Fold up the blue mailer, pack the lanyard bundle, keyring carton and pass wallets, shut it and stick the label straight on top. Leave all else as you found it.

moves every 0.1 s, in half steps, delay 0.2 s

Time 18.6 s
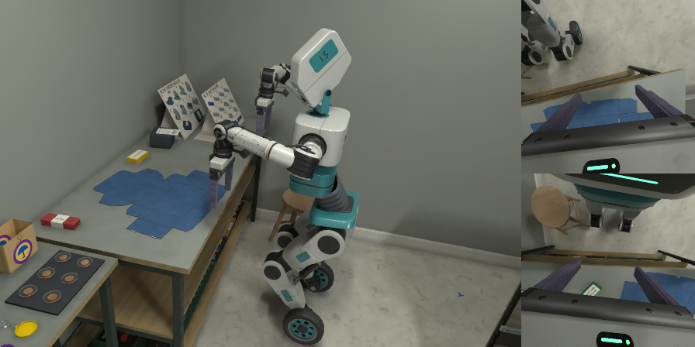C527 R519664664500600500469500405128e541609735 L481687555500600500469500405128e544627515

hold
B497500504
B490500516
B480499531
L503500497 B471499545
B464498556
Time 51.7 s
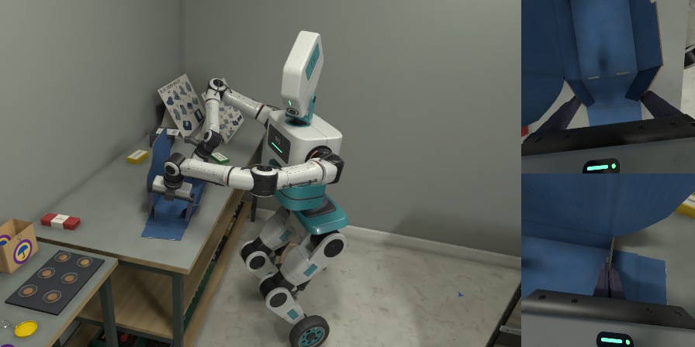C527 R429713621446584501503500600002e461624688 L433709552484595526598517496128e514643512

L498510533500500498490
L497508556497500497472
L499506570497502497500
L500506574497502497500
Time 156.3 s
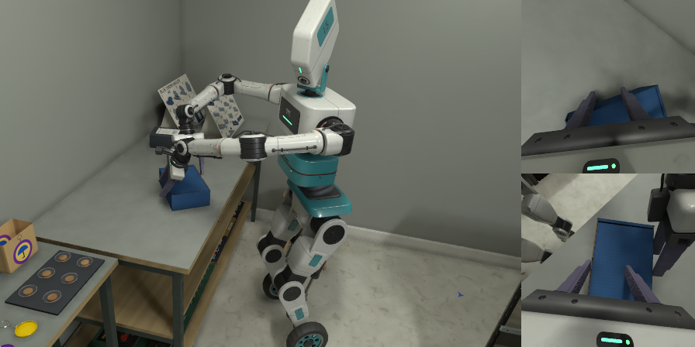C527 R446696610517590460408500462080e474619699 L418703590457586528477459589060e505622529

R503486503 L496472499
R503464503 L491440496
R502450501 L491428488
R502452500 L498438476
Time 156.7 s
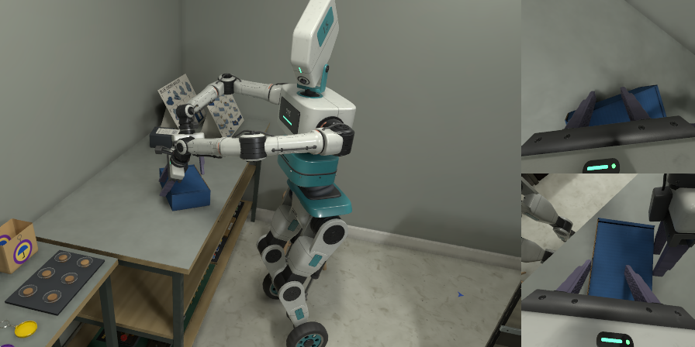C527 R446695610517590461408501462080e474618699 L418701590458586528477460589060e505621529

R500472500 L515460443
R500490500 L534478411
L542490395
L540492404e551486422
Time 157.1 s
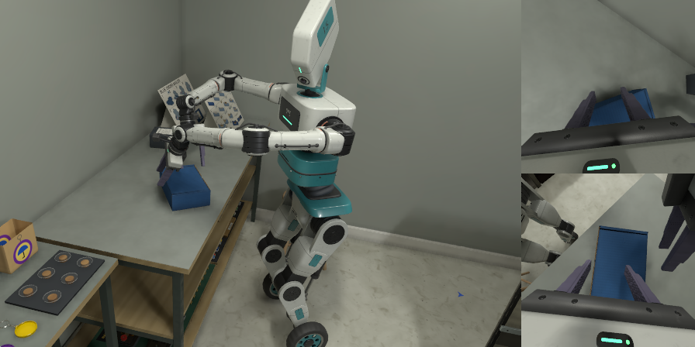C527 R447686611517591461408501462080e474614700 L420687581458586528478460589060e510613518

L527496442
L508498482
hold
hold
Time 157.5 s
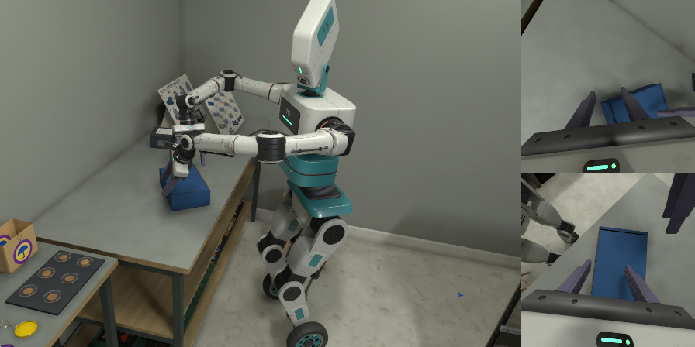C527 R447686610517591461408501462080e474614700 L427685564457586529478459589060e518611507

hold
hold
R500500498
hold
hold
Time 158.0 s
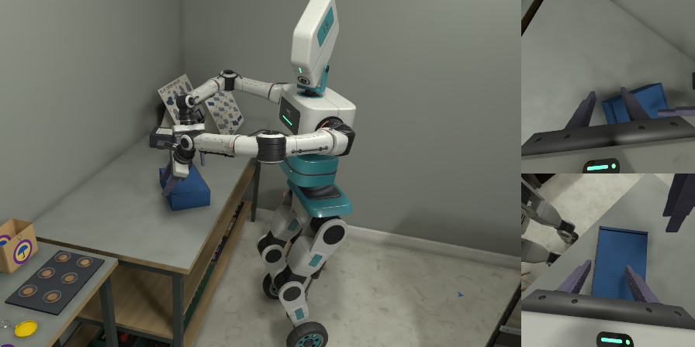C527 R447686611517591461408501462080e474614700 L426686564458586528478460589060e517612507

hold
B496500500
B483500501
B469500501
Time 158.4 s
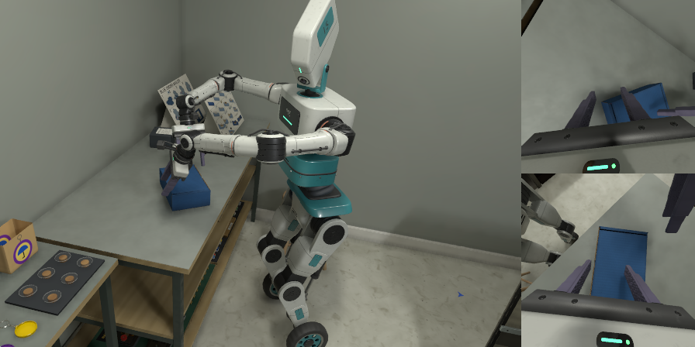C527 R447686610517591461408501462080e475614700 L427686564458586528478460589060e518612507

L506494501 B463500501
B469500501
B484500501
hold
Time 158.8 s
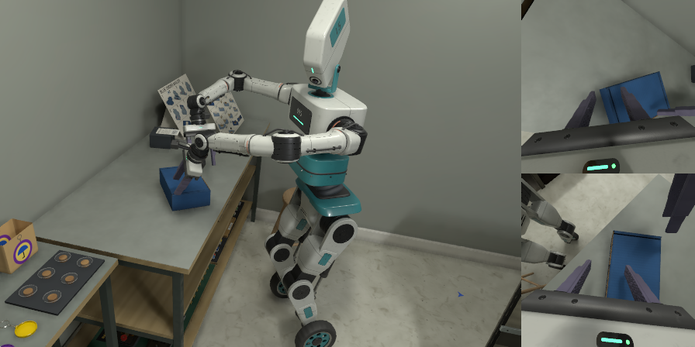C527 R461685614517591461408501461080e488614703 L441685568458586528477460589060e532612510

hold
hold
hold
hold
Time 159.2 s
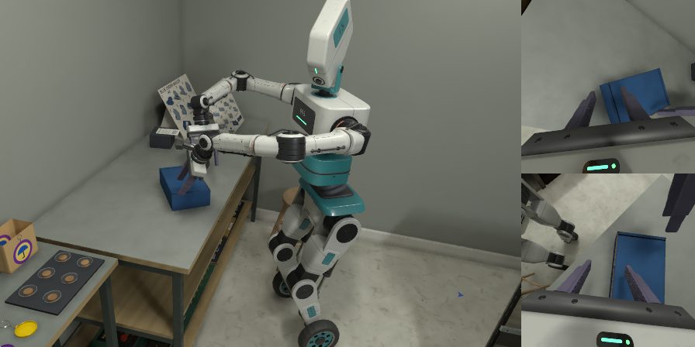C527 R461686614517591461408501461080e489614704 L441686568458586528477460589060e533612511

hold
R501494520497520464460
R501486539492540426460
R499482546489546414460
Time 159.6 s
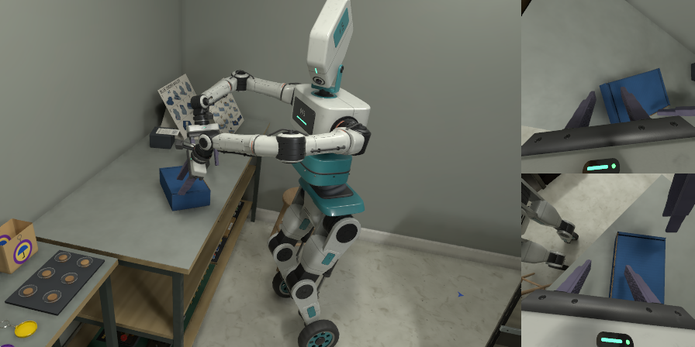C527 R461685616524588460406511467080e488616703 L441685568458586528477460589060e532612511

R498480544490548416460
R495478540492550416476
R491478539492552418500
R487480538491556420500
